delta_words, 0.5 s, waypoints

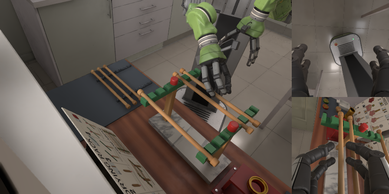R 260 420 442, 24 59 -77, -68 -46 -56, 21, tips 18 -19 147, 18 18 147, -18 19 147, -18 -19 147. L 402 439 703, -14 99 1, -67 -10 73, 126, tips 18 74 147, 18 -74 147, -18 -74 147, -18 74 147. Base. Camera 652, 4 72 69, 100 -5 0

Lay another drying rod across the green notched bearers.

R left 30 up 55 away 25 tipaway 0 open 1t500501500i500499500m500500500r500500500 L right 0 tipaway 0 B500500500
